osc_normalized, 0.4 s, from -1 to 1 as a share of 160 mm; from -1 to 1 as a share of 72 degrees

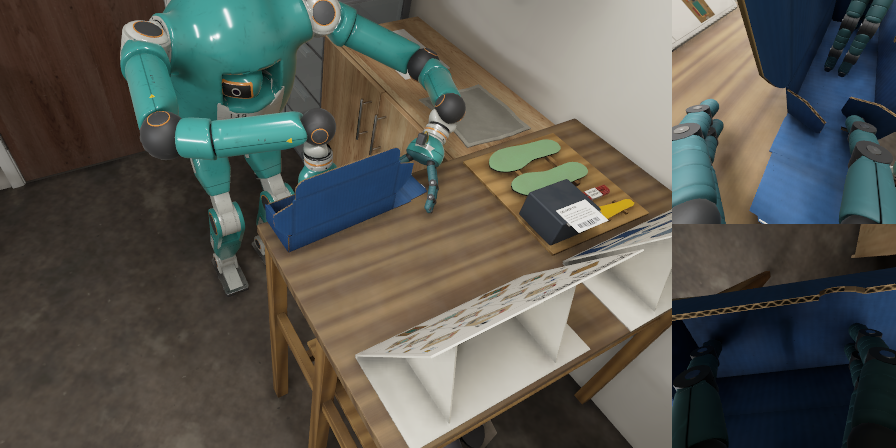R 569 -33 877, 11 0 -99, 8 100 1, 126, tips 0 -76 145, 12 74 146, -12 74 147. L 610 170 894, 35 -75 -56, -93 -36 -10, 126, tips 0 76 146, 12 -75 146, -12 -74 147. Base. Camera 1224 -446 1716, -55 38 -74, 51 86 7

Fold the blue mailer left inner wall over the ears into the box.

[0.000, 0.000, 0.000, 0.000, 0.000, 0.000, -1.00, 0.000, 0.000, 0.000, 0.000, 0.000, 0.000, 0.000, 0.000, 0.000, -0.022, -0.033, -0.003, 0.015, 0.003, 0.006, -1.00, 0.000, 0.000, 0.000, 0.000, 0.000, 0.000, 0.000, 0.000, 0.000, 0.000, 0.000, 0.000]
